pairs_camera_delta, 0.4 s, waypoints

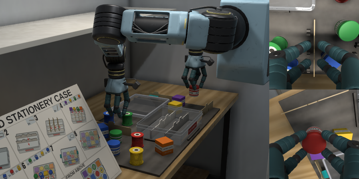R 256 -19 1590, 1 96 30, -74 20 -64, 23, tips 19 -20 131, 19 20 131, -19 21 131, -19 -21 130. L -62 83 1360, 1 95 30, -45 27 -85, 10, tips 19 13 131, 19 -13 131, -19 -13 131, -19 13 131. Base. Camera 580, -1 -95 -30

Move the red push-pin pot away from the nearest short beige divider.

R: position x=+0 y=+37 z=+11 rotation rx=+0.0 ry=-0.5 rz=-0.1 grip=-15 thumb thumb_x=+0 thumb_y=+3 thumb_z=-1 index index_x=+0 index_y=-6 index_z=-2 middle middle_x=+0 middle_y=-5 middle_z=-2 ring ring_x=+0 ring_y=+5 ring_z=-2 | L: rotation rx=+0.0 ry=-0.1 rz=+0.0 grip=+1 thumb thumb_x=+0 thumb_y=+0 thumb_z=+0 index index_x=+0 index_y=+0 index_z=+0 middle middle_x=+0 middle_y=+0 middle_z=+0 ring ring_x=+0 ring_y=+0 ring_z=+1 | base forward=+0 left=+0 turn_left=+0.0
